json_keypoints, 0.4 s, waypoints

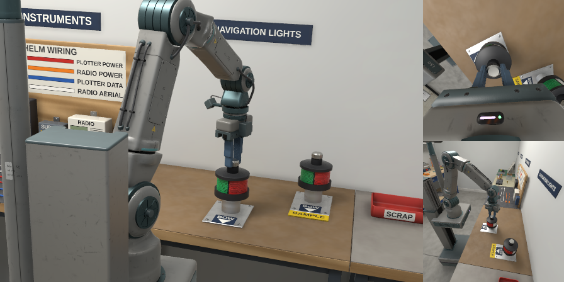R 472 -154 150, 0 -1 -100, 91 -41 0, 31. Camera -878 -346 601, 94 18 -28, 20 -98 4
{"arm": {"points": [472.4, -152.6, 269.7, 449.3, -143.2, 149.6, 495.5, -164.1, 149.8]}}

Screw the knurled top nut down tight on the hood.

{"arm": {"points": [471.5, -152.7, 268.5, 464.2, -146.2, 148.4, 478.9, -161.6, 148.5]}}
